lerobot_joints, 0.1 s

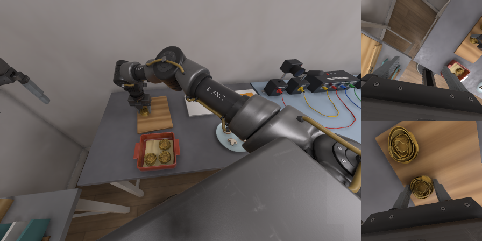R joints 95 -10 -127 44 -65 23 -6, 665 -56 33, 10 -5 -99, -42 -91 0, 56. L joints 137 24 -131 88 -74 43 145, 552 277 322, 0 0 -100, 0 -100 0, 110. Torso joints 761. Base. Head -26 52. Camera 118 -33 570, 56 -27 -78, -44 -90 0
{"right_j1.pos": 94.5, "right_j2.pos": -10.1, "right_j3.pos": -126.8, "right_j4.pos": 43.8, "right_j5.pos": -64.6, "right_j6.pos": 23.4, "right_j7.pos": -5.7, "right_grip.pos": 51, "left_j1.pos": 137.1, "left_j2.pos": 23.9, "left_j3.pos": -130.7, "left_j4.pos": 88.3, "left_j5.pos": -74.4, "left_j6.pos": 42.5, "left_j7.pos": 144.8, "left_grip.pos": 100, "t1.pos": 760.9, "forward.pos": 0.0, "left.pos": 0.0, "turn_left.pos": 0.0, "pan.pos": -26.1, "tilt.pos": 51.6}

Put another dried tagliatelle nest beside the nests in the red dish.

{"right_j1.pos": 96.8, "right_j2.pos": -9.0, "right_j3.pos": -125.2, "right_j4.pos": 46.6, "right_j5.pos": -66.0, "right_j6.pos": 23.2, "right_j7.pos": -5.1, "right_grip.pos": 50, "left_j1.pos": 137.2, "left_j2.pos": 24.0, "left_j3.pos": -130.6, "left_j4.pos": 88.5, "left_j5.pos": -74.4, "left_j6.pos": 42.5, "left_j7.pos": 144.9, "left_grip.pos": 100, "t1.pos": 760.9, "forward.pos": 0.1, "left.pos": 0.0, "turn_left.pos": 0.0, "pan.pos": -26.1, "tilt.pos": 51.6}
